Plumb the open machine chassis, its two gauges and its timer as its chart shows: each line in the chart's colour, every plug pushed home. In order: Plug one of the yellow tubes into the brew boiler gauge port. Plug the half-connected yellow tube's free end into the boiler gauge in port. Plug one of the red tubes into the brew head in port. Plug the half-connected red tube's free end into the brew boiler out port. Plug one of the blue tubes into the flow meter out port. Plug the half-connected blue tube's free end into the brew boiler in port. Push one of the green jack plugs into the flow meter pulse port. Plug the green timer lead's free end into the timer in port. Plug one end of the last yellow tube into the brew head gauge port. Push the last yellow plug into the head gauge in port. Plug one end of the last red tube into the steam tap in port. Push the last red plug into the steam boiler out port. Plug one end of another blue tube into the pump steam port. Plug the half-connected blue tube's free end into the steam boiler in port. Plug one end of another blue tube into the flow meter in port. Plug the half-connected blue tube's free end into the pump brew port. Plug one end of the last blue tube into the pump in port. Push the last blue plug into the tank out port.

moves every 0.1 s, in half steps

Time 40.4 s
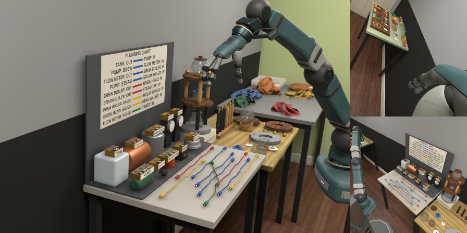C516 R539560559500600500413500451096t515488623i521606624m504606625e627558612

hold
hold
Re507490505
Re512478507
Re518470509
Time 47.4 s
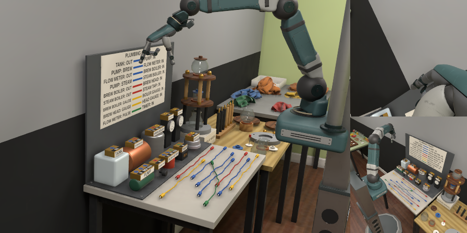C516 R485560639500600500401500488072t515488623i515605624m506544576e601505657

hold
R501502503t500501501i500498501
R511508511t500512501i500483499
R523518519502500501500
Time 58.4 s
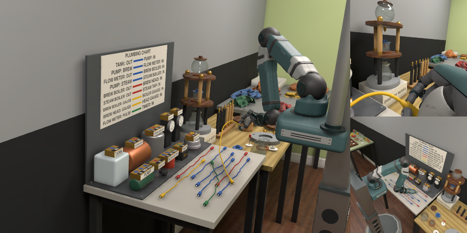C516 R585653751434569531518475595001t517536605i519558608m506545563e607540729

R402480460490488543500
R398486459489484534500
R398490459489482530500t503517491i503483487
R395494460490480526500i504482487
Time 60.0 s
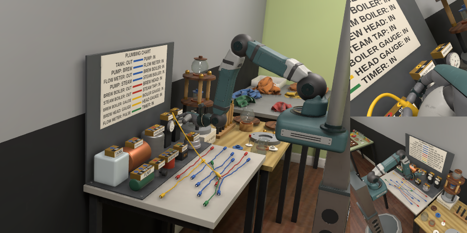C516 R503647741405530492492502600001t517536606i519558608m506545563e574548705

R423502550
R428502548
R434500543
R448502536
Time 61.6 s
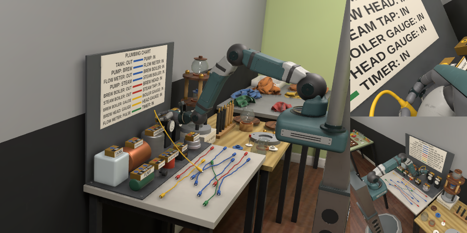C516 R483650753405531491491502600003t519534607i520557607m506546562e571558706

R500502500501500503500
R500504500504500506500
R499506502505500508500
R499508502505500508500
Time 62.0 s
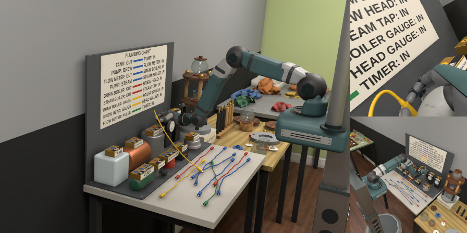C516 R482651753404527492491498600003t519534607i520557607m506546562e570561707

R499506502505500508500
R500506500504500506500
hold
hold
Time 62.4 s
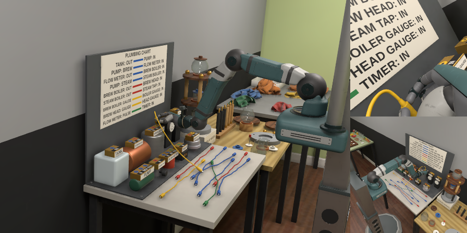C516 R482652753403524492491496600003t519534607i520557607m506546562e569564707

hold
R502504501
R501506503499500497500
R502510501500500496500
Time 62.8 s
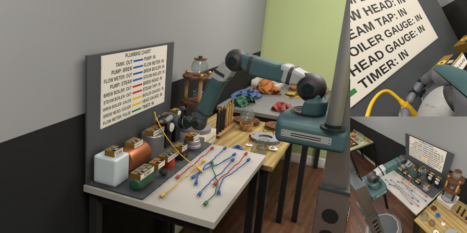C516 R482652753404525492491496600003t519534607i520557607m506546562e569565707

R504510500
R507512498500500496500
R509514499500500494500t500511495i501489492m500499500
R508516497500500489500t500513494i502487491
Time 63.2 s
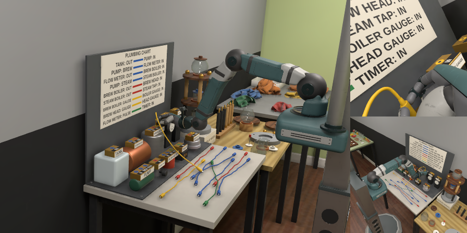C516 R484654753404528493491496600002t521534607i519558607m506545562e570564707

R506520496500498489500t500515492i502485489
R504524495499498491500t500516492i504483488
R504528495500498494500t499517491i504481486
R504528495500500494500t499518491i504480485
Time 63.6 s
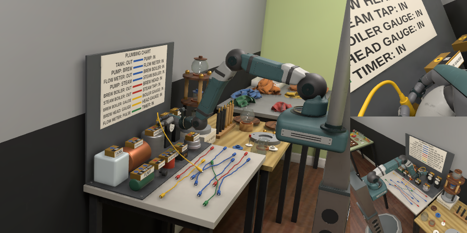C516 R484657753406533492490495599001t522536606i519559608m506545562e570564707

R504530495t498517491
R504526495497500497500t498519487i503481487
hold
hold
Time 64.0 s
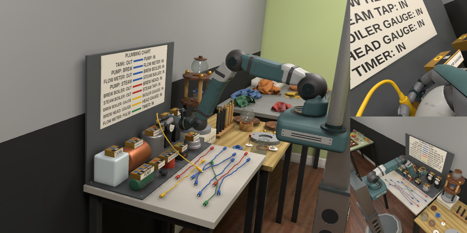C516 R484657753406534492490495599000t523536606i520559608m506545562e569565707

hold
R499514497497500497500
R496506499
R493498502
R490492503
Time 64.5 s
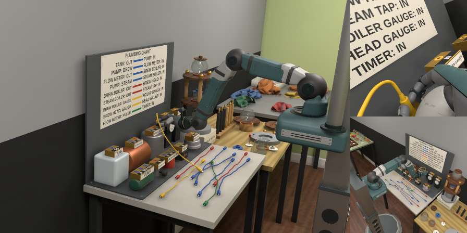C516 R484657753407535492490496599000t523536606i519558608m506545562e570564707

hold
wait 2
Rt499510495i501490495
Rt500501500i500499500
Rt500498500i500502500
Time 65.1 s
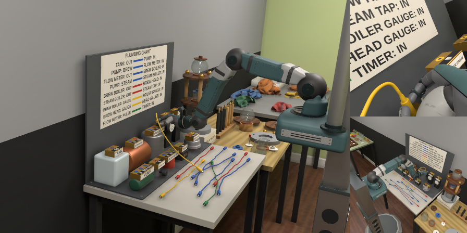C516 R483656753407535492490496599002t521535606i518558608m506545562e570563707

Rt500496501i500504500
Rt499493500i500509500m500499503
Rt497491501i499508500m500499507
Rt497494501i499504500m500498507
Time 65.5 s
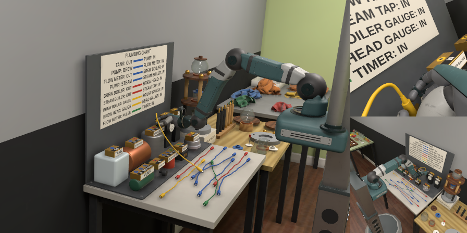C516 R483656753407535492490496599013t520528606i518566608m506544566e570564707

Rt498499500m500499507
Rm500500505
hold
R508498501m500501502
